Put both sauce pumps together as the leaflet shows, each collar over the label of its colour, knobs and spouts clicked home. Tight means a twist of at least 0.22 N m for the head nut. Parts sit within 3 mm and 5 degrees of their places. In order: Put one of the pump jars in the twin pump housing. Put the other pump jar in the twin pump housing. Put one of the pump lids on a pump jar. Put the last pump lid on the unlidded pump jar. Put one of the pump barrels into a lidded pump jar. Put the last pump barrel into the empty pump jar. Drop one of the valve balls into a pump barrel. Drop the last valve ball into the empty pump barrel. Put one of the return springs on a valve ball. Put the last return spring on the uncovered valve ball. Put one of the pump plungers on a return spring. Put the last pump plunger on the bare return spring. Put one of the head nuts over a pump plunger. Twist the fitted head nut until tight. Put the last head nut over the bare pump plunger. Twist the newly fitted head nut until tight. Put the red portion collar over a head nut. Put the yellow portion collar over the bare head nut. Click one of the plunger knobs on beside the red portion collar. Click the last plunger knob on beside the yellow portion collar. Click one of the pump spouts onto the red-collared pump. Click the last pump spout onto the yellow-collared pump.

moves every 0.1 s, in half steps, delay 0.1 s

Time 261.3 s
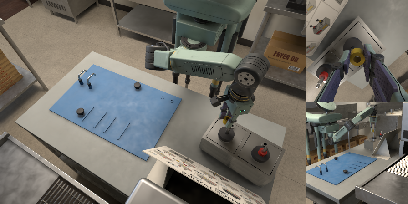C554 R561658343500600501486499599024e500632400

R513516494499498498500
R503510498500498500500
hold
hold
R500500500
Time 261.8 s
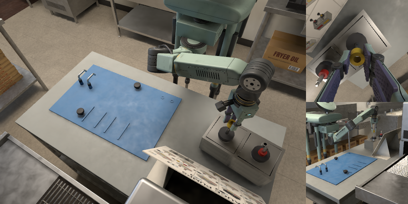C554 R564660342500600501484499599024e502633397

R500502500
R500510500
R500516500
R500518500
R500514500
hold
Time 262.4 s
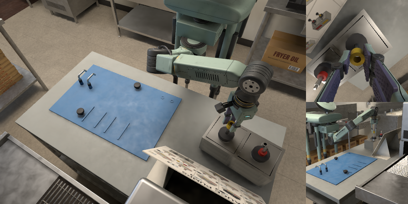C554 R564663342500600501484499599024e501634397

hold
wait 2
R502500499
R502502499
R500504500
R500506500
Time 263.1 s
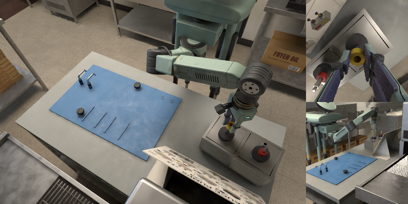C554 R564664341500600501484499599024e501635397

R500508500
hold
hold
hold
R500500500
R500504500
